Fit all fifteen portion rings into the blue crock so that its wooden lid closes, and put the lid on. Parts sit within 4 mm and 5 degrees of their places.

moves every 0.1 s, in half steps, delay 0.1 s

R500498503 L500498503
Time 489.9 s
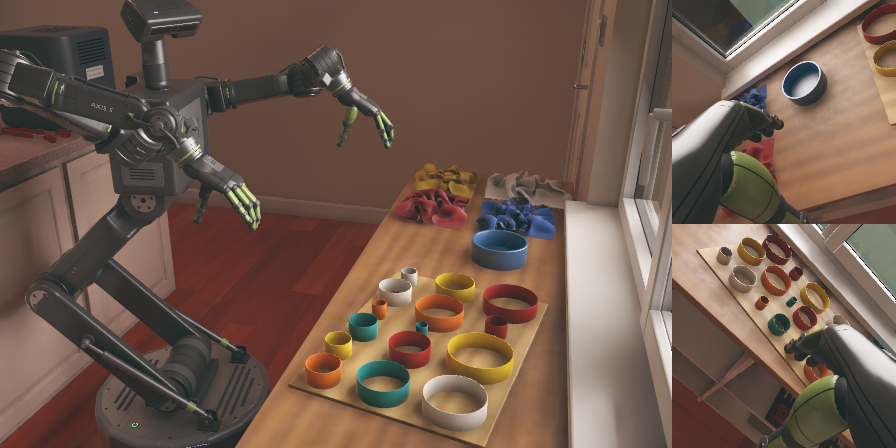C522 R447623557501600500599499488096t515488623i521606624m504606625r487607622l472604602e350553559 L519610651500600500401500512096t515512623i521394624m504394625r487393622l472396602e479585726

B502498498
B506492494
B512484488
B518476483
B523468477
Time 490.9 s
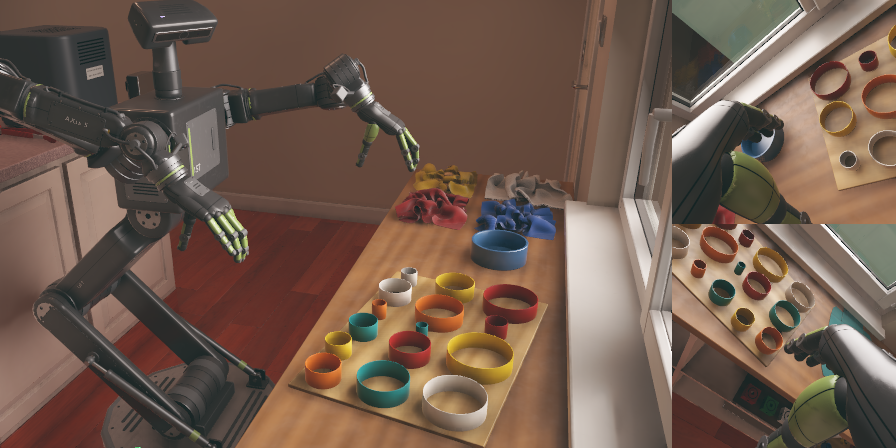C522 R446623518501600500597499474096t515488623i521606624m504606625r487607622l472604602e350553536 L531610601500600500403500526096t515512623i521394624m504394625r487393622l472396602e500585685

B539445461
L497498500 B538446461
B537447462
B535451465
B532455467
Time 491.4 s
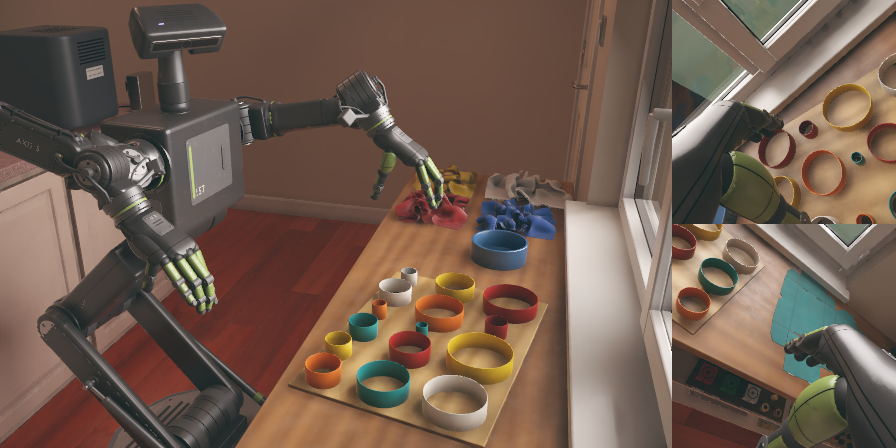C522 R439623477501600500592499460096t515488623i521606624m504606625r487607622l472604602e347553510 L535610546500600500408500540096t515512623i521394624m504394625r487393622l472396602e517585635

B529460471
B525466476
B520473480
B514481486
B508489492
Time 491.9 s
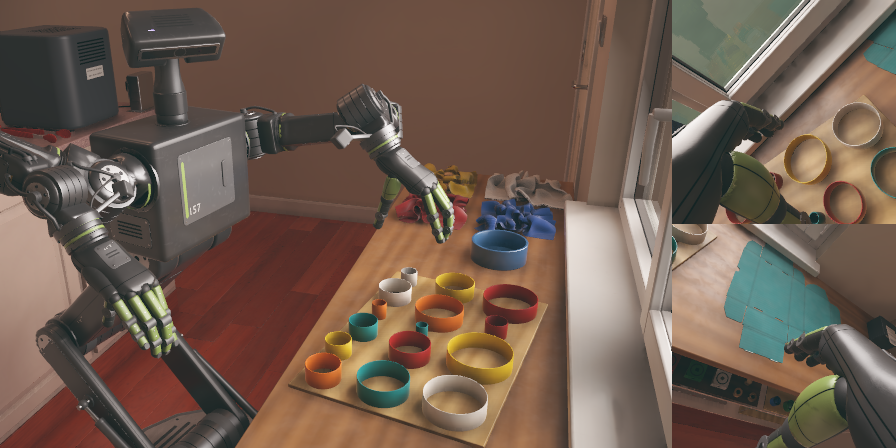C522 R431623452501600500587499451096t515488623i521606624m504606625r487607622l472604602e342553492 L533610511500600501413500549096t515512623i521394624m504394625r487393622l472396602e525585599

hold
hold
hold
hold
hold
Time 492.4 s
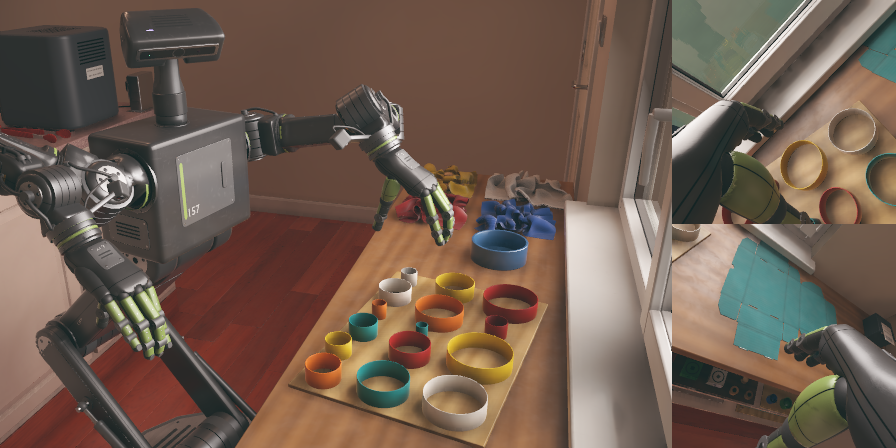C522 R430622451501600500587499450096t515488623i521606624m504606625r487607622l472604602e341553490 L533610510500600500413500549096t515512623i521394624m504394625r487393622l472396602e525585594

hold
hold
R500496504
hold
hold
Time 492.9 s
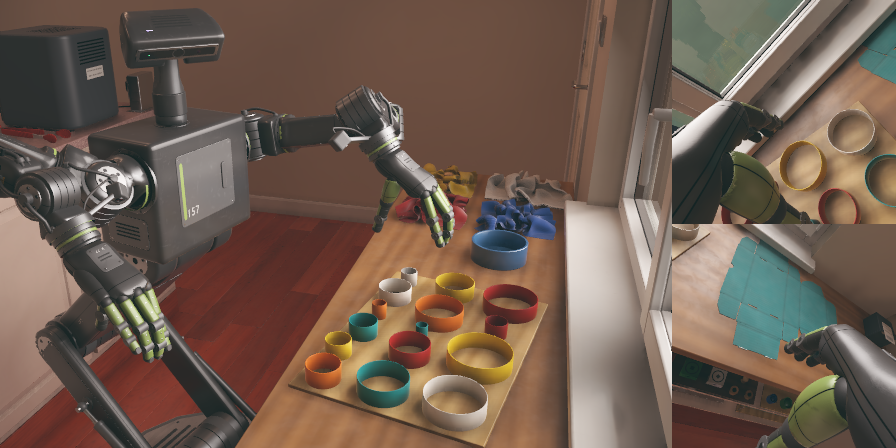C522 R430623450501600500587499450096t515488623i521606624m504606625r487607622l472604602e341553490 L533610509500600500413500549096t515512623i521394624m504394625r487393622l472396602e525585593

E504500
E523500
E554500
E588500
E613500
E624500
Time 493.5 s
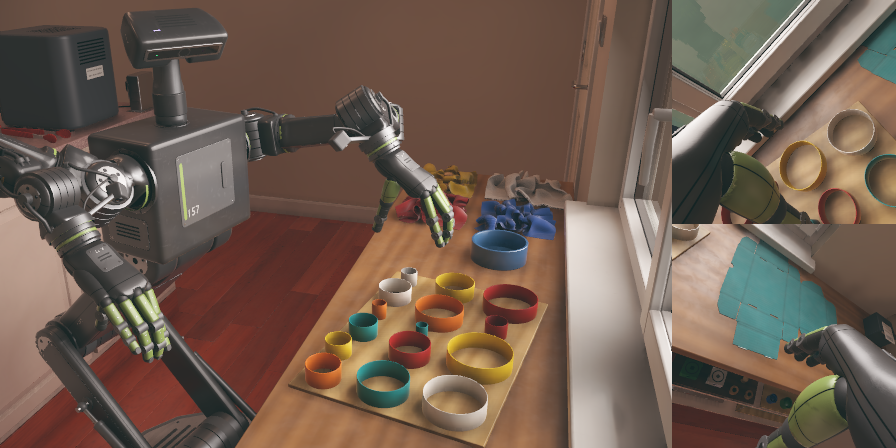C522 R430623450501600500587499450096t515488623i521606624m504606625r487607622l472604602e341553490 L533610509500600500413500549096t515512623i521394624m504394625r487393622l472396602e525585593

E619500
E597500
E563500
hold
hold
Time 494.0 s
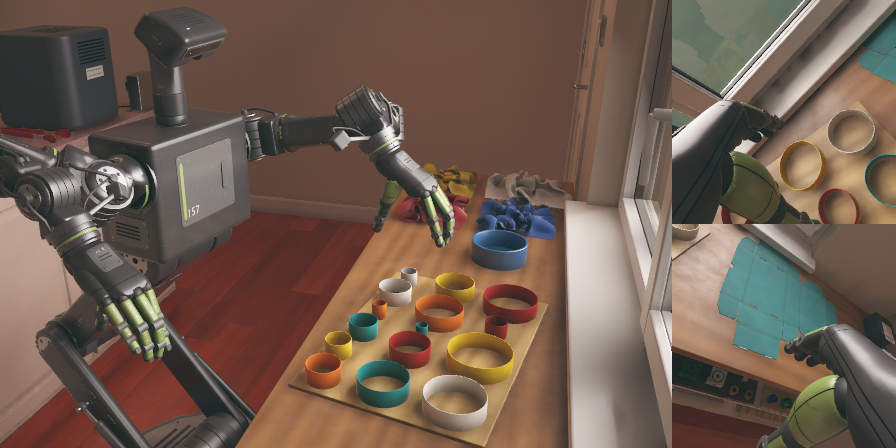C522 R430623450501600500587499450096t515488623i521606624m504606625r487607622l472604602e341553490 L533610509500600500413500549096t515512623i521394624m504394625r487393622l472396602e525585593

hold
hold
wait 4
Li501500500m501500500r500516501l500505502
Li502500500r500544493l502529507
Li502500500m502500500r502562465l506558491
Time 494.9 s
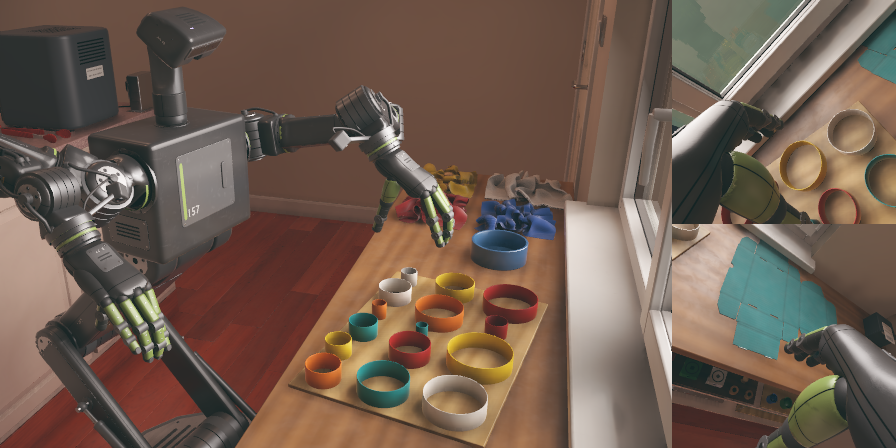C522 R430623450501600500587499450096t515488623i521606624m504606625r487607622l472604602e341553490 L533610509500600500413500549096t515512623i521394624m504394625r488396622l472397603e525585593

Lr503549448l507559464
Lr502521456l505534455
Li501500500r501504480l501508466
hold
L501500504t500497501i500504501m500504500r500500496l500499495
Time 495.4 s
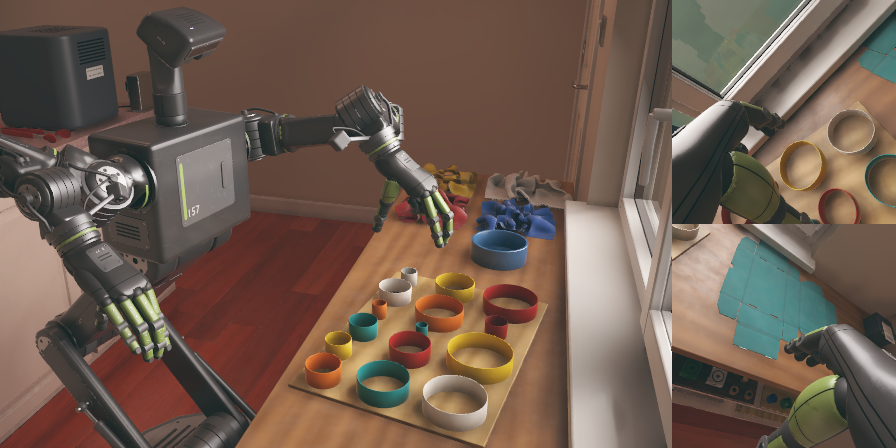C522 R430623450501600500587499450096t515488623i521606624m504606625r487607622l472604602e341553490 L533610509500600500413500549096t515512623i523394624m506394625r490460570l478462565e525585593

L505512515t500488501i500515501m500512500
L513528532500498500500m500512500
L521548549t500487500i500511500m500512500
L525562560500498500500t500489500i500511500m500512500
L525568562500498500500t500487500i500512500m500512500
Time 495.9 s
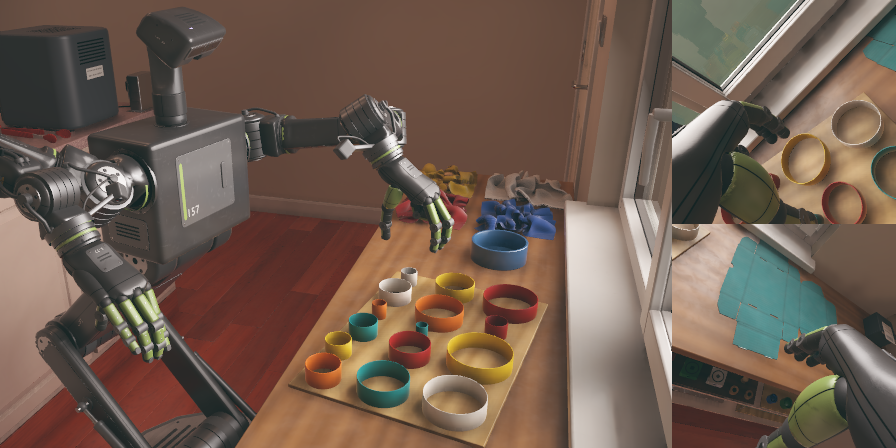C522 R430623450501600500587499450096t515488623i521606624m504606625r487607622l472604602e341553490 L535617515500600500413500549076t515500624i524410625m506407625r490460566l478461560e528589600

L523570561500496500500t500486500i500511500m500512500
L522574555t500498500i500500499m500504500e507538564
L521576553500498502500t501486498i499506499m500507498r500500498l501500498
L518580547498496502500t500497500i500504500m500505500r500500499l501500500
L517584541498496500500t500497500
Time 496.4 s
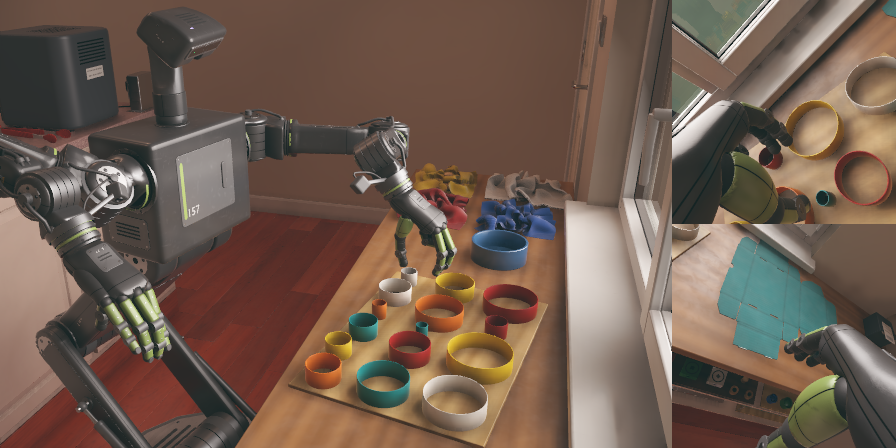C522 R430623450501600500587499450096t515488623i521606624m504606625r487607622l472604602e341553490 L542637531500600500411500546050t515485624i523421625m506421625r490460566l478461560e531601617

L513580532t500492499i500505500m500504500l500501500
L509574523500498500500t499500500i501500500m500501500r500500501
L505560513i500499500e494526511
L504546507500498500500e497516505
L503524503l500500501
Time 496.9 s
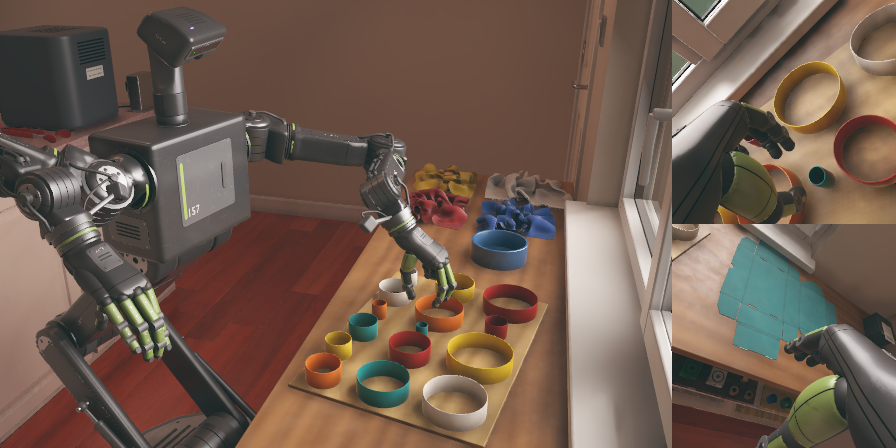C522 R430623450501600500587499450096t515488623i521606624m504606625r487607622l472604602e341553490 L545658538500600500410500544038t515479624i524426625m506426625r490460566l479461559e529612626

hold
hold
hold
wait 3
L498498502
hold
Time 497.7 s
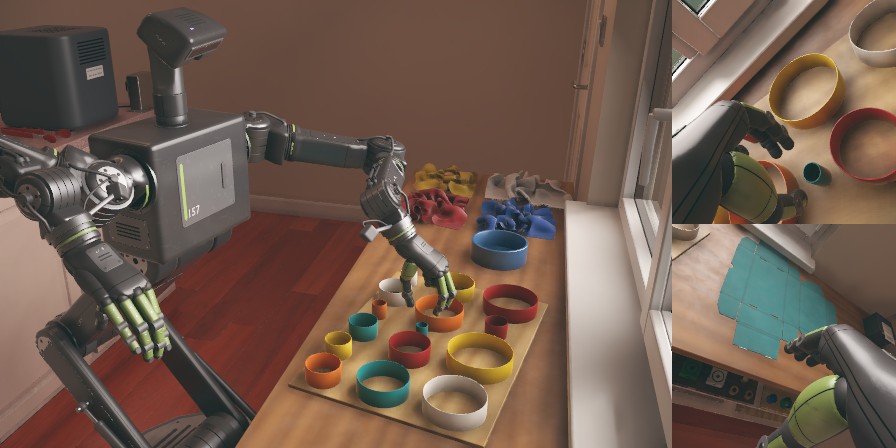C522 R430623450501600500587499450096t515488623i521606624m504606625r487607622l472604602e341553490 L545661538500600500410500544040t515481624i523425625m506426625r490460566l478461560e529613626

L500498502
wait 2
L499514494
L497530486
L496534491
L500528498
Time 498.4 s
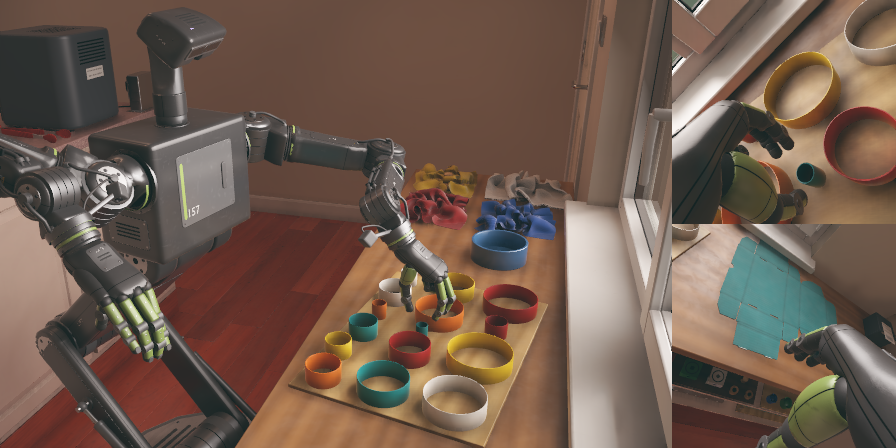C522 R430623450501600500587499450096t515488623i521606624m504606625r487607622l472604602e341553490 L545665537500600500410500544040t515481624i523425625m506426625r490460566l478461560e529615625

L500534502
L500538502
L500526502
hold
hold
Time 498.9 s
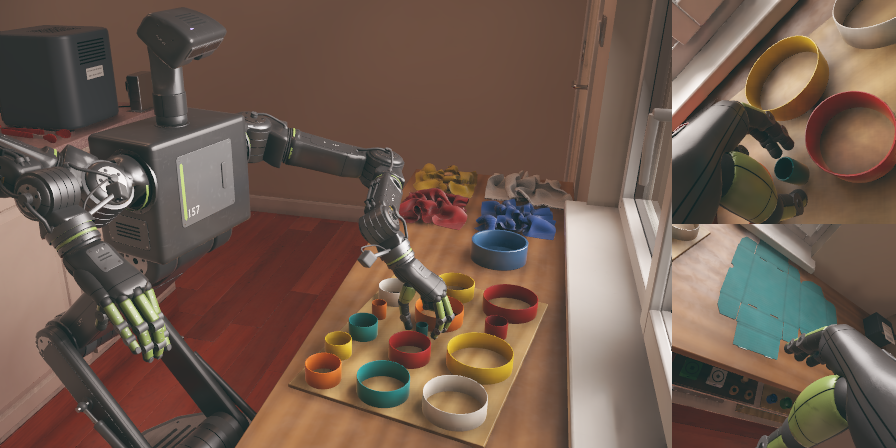C522 R430623450501600500587499450096t515488623i521606624m504606625r487607622l472604602e341553490 L544673536500600500410500544040t515481624i523425625m506426625r490460566l478461560e528619624

hold
Lt500488500i500511500m500511500
L498500502i500512500
Lt500489500i500512500m500512500
Lt501498500i500501500m500501500r500500499l501500499
Lt501495499i500502499m500502499r500500498l501499498
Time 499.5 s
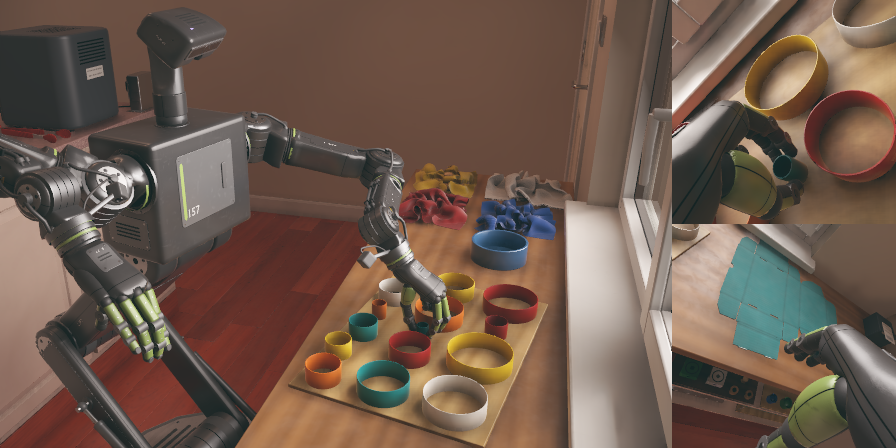C522 R430623450501600500587499450096t515488623i521606624m504606625r487607622l472604602e341553490 L544674536500600500410500544020t515471624i524436626m506436625r490460566l478461560e528620624

Lt501490497i499503498m500503498r500500497l501500497
Li499505498r500500497l501500497
L500496502t501490497i499506498m500505498r500500497l501500497
L500478502t501492498i499506499r500500497
L502456502r500500497l500500498e506474501
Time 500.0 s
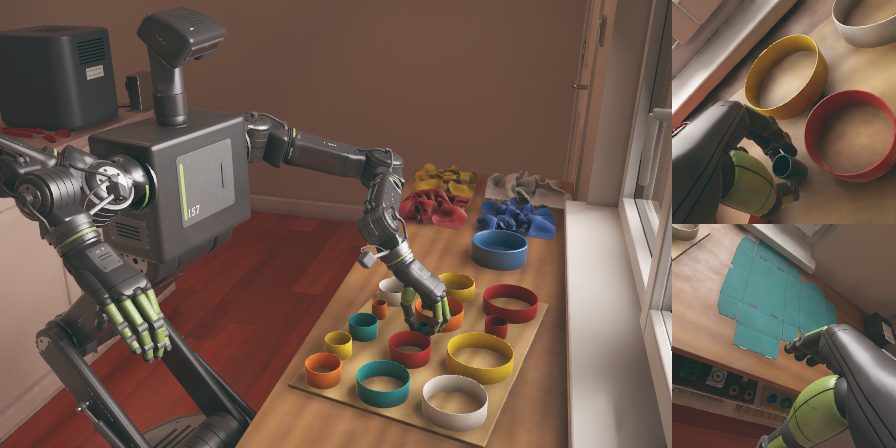C522 R430623450501600500587499450096t515488623i521606624m504606625r487607622l472604602e341553490 L544674537500600500410500544017t515469624i523436625m506436625r490460563l479461556e528619624

L506434509500498500500r500500497l500500498e508464509
L513424522t501491498l500500498e508458517
L529440549500494500500r500499497l500499498
L546462574500490500500
L555482586500490502500
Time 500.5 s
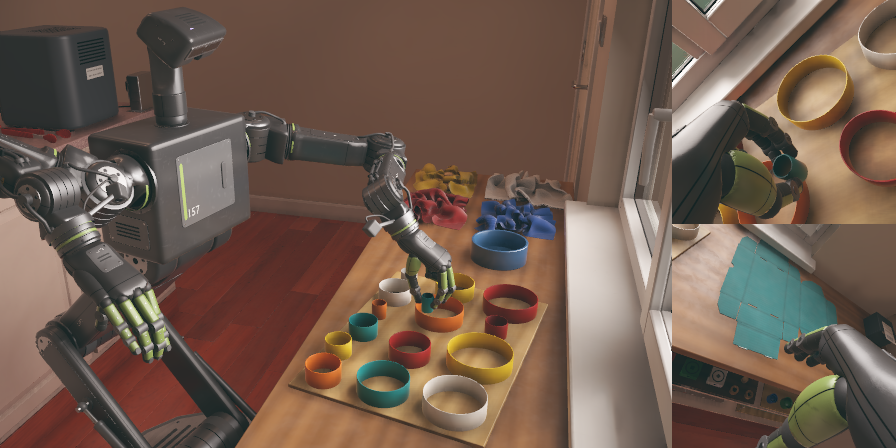C522 R430623450501600500587499450096t515488623i521606624m504606625r487607622l472604602e341553490 L548658542500600500409500541017t515469624i523436625m506437625r490460559l479461553e529611629

L558492588500490502500r500499498l500499499
L558498588500488500500
L558500588500488500500e478488568
L558500588500488500500r499498499l500499499e476486562
L558498588500488500500e475490556
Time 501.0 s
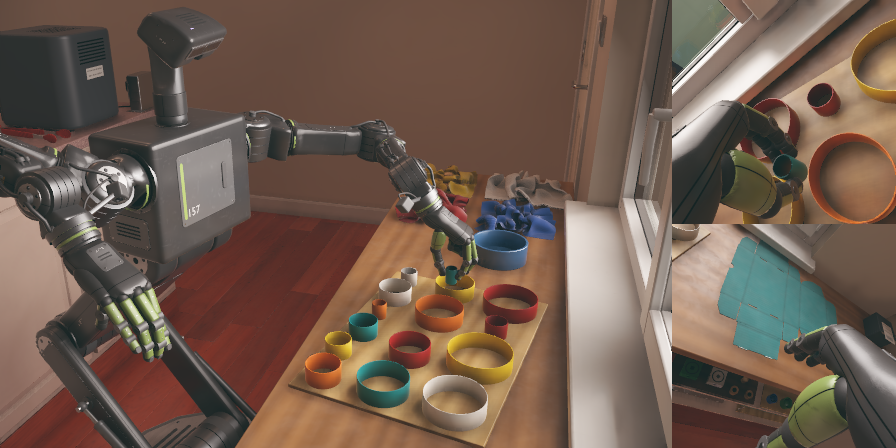C522 R430623450501600500587499450096t515488623i521606624m504606625r487607622l472604602e341553490 L563656566500600500405500532017t515469624i523436625m506437625r490459556l478459551e525608649

L558500588500490500500e474490552
L558500588500488500500e475492546
L558498588500488498500e478488540
L556500588500488500500
L555500586500488500500
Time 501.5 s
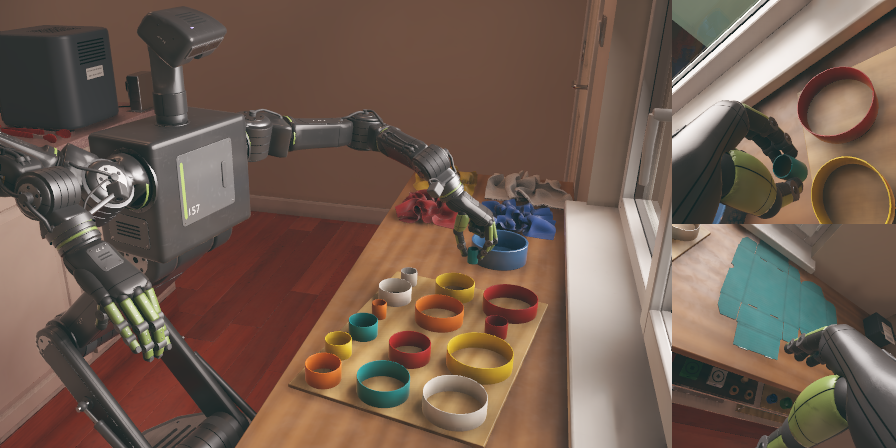C522 R430623451501600500587499450096t515488623i521606624m504606625r487607622l472604602e341553490 L579656590500600500402500521017t515469624i523436625m506437625r490457556l478458551e518605663

L557498586500490500500
L557498586502490498500
L558500588502488498500
L557500586500488500500
L554500582500488500500
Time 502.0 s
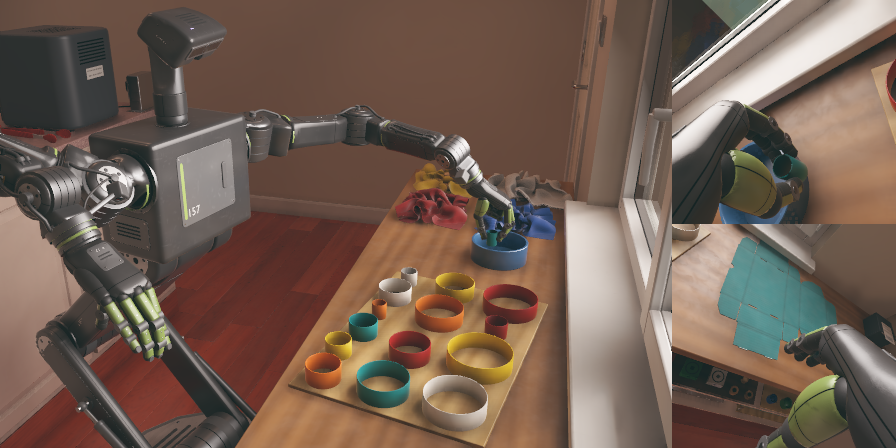C522 R430623451501600500587499450096t515488623i521606624m504606625r487607622l472604602e341553490 L595656615500600500401500510017t515469624i523436625m506437625r490457556l478458551e514604669

L549502575500490500500
L542506563500492500500
L529514541500494498500t500491497m500504499
L514522519
L504514507
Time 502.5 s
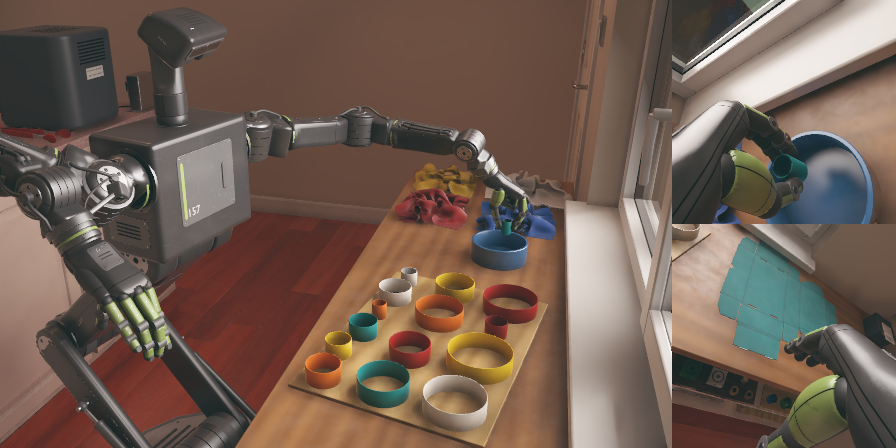C522 R430623451501600500587499450096t515488623i521606624m504606625r487607622l472604602e341553490 L607658634500600499400500502017t515469624i523436625m506437625r490457556l478458551e515605668

L500504502
hold
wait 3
L500498498
L499498496
hold
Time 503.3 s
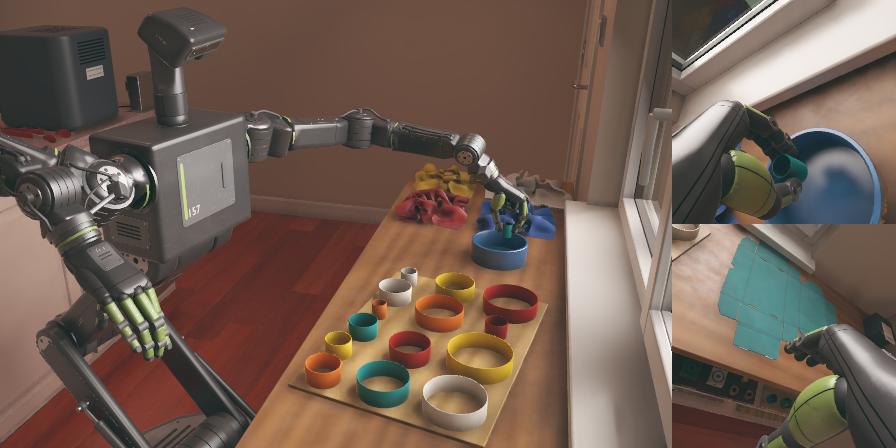C522 R430623451501600500587499450096t515488623i521606624m504606625r487607622l472604602e341553490 L608660635500600500400500501017t514469624i523437625m506437625r490457556l478458551e515606667

hold
hold
L490504500
L481512498
L479516498
